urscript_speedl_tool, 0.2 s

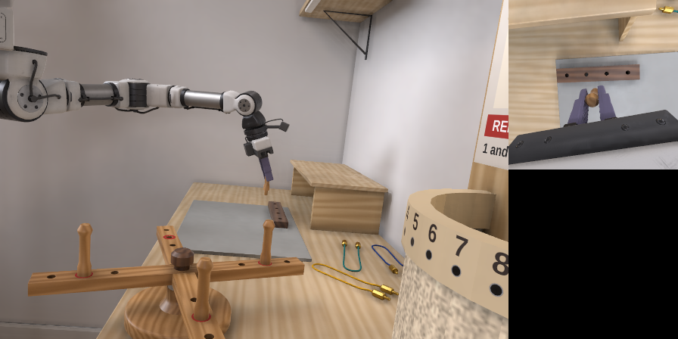R 60 199 1124, 35 94 8, 21 1 -98, 17. Base. Camera 331, 1 16 99, 100 -9 0

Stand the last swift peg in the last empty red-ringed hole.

speedl(in_tool([-0.134, 0.212, -0.081, -0.15, 0.00, 0.37]), a=5)
rq_move(254)
set_base([0.000, 0.000, 0.00])
